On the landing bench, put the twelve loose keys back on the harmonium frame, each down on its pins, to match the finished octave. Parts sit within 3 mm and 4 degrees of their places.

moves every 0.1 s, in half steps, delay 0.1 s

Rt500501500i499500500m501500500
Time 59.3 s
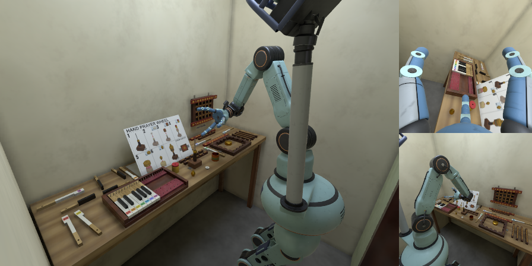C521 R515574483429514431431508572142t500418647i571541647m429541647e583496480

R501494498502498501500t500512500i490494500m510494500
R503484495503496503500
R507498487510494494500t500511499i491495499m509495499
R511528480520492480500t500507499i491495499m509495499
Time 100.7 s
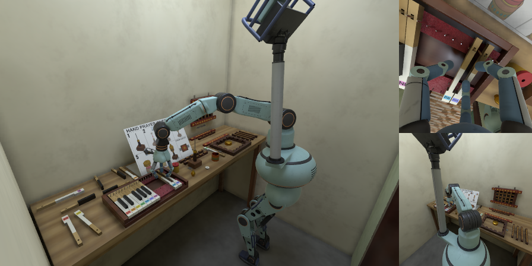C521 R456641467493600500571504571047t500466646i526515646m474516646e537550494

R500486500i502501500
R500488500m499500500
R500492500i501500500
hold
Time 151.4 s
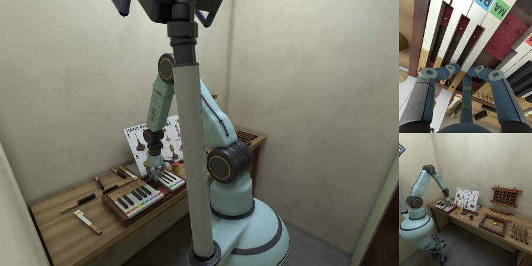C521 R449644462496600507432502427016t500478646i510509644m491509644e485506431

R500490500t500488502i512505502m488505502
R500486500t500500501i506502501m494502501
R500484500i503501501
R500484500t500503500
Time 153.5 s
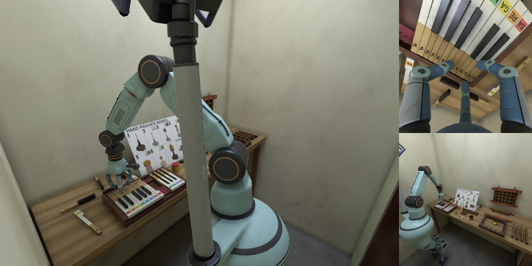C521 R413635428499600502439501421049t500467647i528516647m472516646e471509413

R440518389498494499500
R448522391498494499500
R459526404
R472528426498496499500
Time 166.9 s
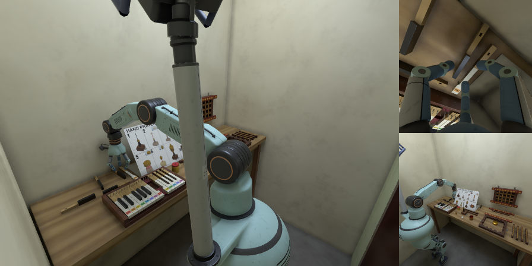C521 R391643486500600500561500579049t500467647i528516646m472516647e458548441

R495534503500502500500t500505500i496498500m504498500
R498530501t500505500i496498500m504498500
R500522500t500505500i496498500m504498500
R500514500t500505500i496498500m504498500
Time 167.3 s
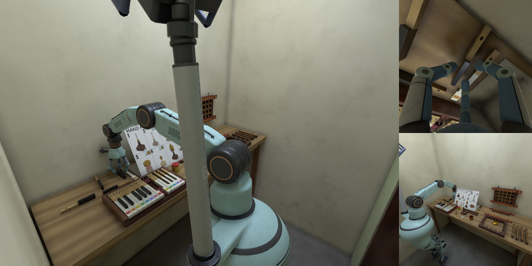C521 R390649486500600500562500578039t500473647i524514646m476514647e457554442

Rt500505500i496498500m504498500
R500502500t500505500i496497500m504498500
Rt500505500i496497500m504498500
Rt500505500i496497500m504497500
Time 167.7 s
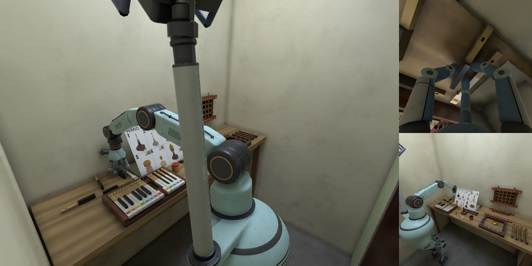C521 R390651486500600500562500578028t500480647i520512647m480511647e457555442

Rt500505500i496498500m504497500
Rt500505500i496498500m504497500
Rt500500499i498499500m505497500
Rt500505497i494496497m506496497
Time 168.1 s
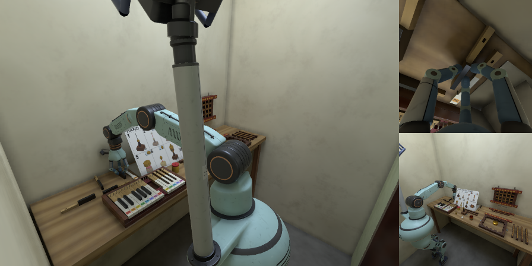C521 R390651486500600500562500578019t500484647i516510647m484509647e457555442

Rt500516492i483489489m517490489
Rt500525486i473483480m525485480
R500498500t500527483i476483480m524483479
R500494500t500526484i479483482m521483482
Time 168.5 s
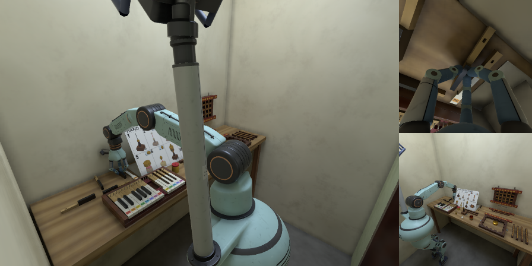C521 R390651486500600500562500578006t500486646i506508643m494508643e457555442

R500486500m521483482
R500480500
R500478500
R500480500
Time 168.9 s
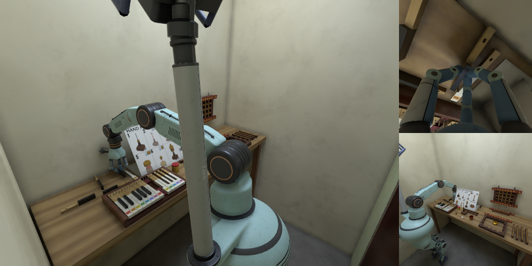C521 R390648486500600500562500578006t500486646i505508643m495508643e457553442

R500488500
hold
hold
R498488499
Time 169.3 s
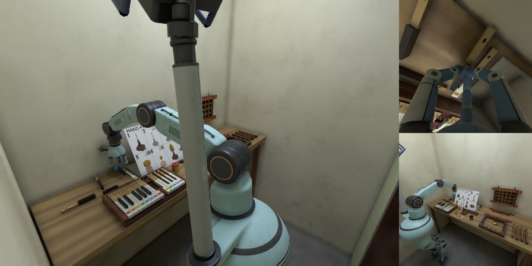C521 R390645486500600500562500578006t500486646i505508643m495508643e457551442

R499474496
R502458478498500501500
R506450454
R518452430495500503500
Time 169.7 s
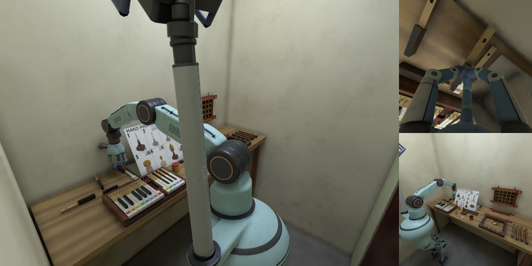C521 R390640484499600499562501578006t500486646i505508643m495508643e458547441

R534458418491500504500
R557466426491500504500
R579476444493502504500
R600482466
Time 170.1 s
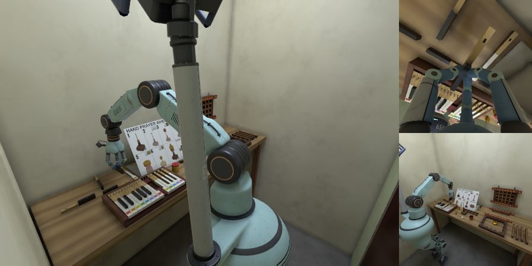C521 R397631468496600495562506578006t500486646i505508643m495508643e465527433

R614488484496502501500
R621492497498502501500
R625494506
R625498514500504500500
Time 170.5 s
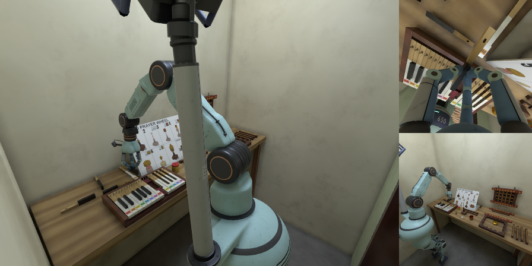C521 R421628464494600493563510577006t500486646i505508643m495508643e479510430

R625502520
R622506524502502499500
R616512524503502497500
R600522522503502497500
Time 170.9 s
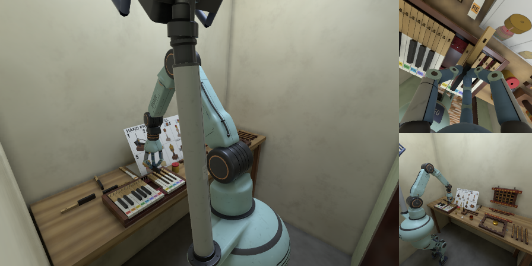C521 R445628467493600494565510575006t500486646i505508643m495508643e492501430

R574530517503502497500
R543530511
R515526504
R504514501
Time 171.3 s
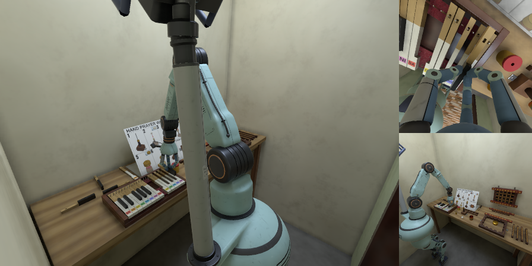C521 R465634472494600496566507575006t500486646i505508643m495508643e497501434

R500504500
hold
hold
hold
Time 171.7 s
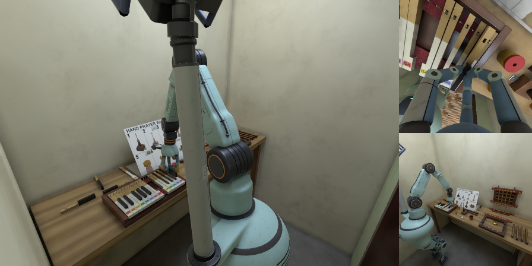C521 R465636472495600496566506575006t500486646i505508643m495508643e496502435

R499502502502502499500
R499502504
R499502504502502499500
hold
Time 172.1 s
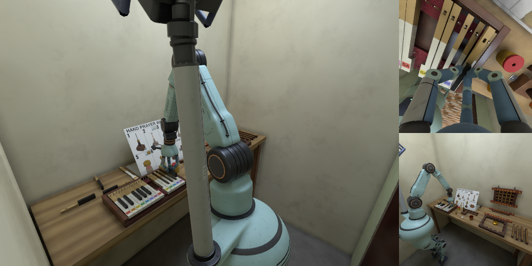C521 R465637473495600498567505574006t500486646i505508643m495508643e496502435

hold
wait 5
R498502499498498499500
R498506499
R500508500
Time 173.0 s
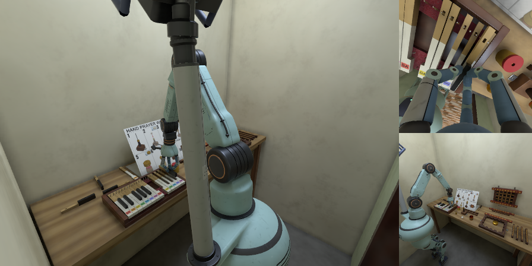C521 R465637473496600497567505574006t500486646i505508643m495508643e496502435

R500508500
R500510500
R500512500
R500512500
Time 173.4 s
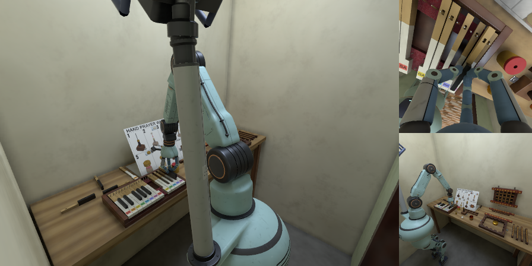C521 R465639473496600497567505574006t500486646i505508643m495508643e495504436

R500512500
R500510500
R500510500
R500510500
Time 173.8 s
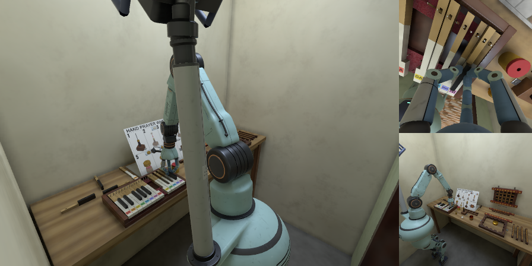C521 R465641473496600497567505574006t500486646i505508643m495508643e494505438

R500510500
R500506500
R500504500
R500502500
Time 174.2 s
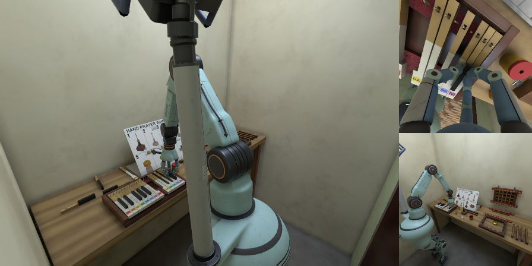C521 R465643473496600497567505574006t500487646i505508643m495508643e493506439

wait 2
Rt500513493i489491492m511491492
R500500500t500499500i499500500m501500500
Rt500498500i502501500m498501500
Rt500496500i503502500m497502500
R500500500t500490500i510504501m490504501
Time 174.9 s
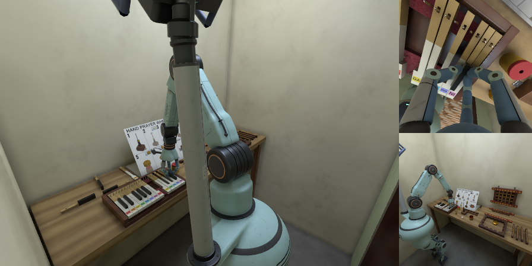C521 R465643473496600497567505574009t500484646i507509643m494509643e493506439

R500498500t500481500i517507503m482507503
R500494500i517506503m483506503
R500490500t500492500i513504502m487504502
R500486500
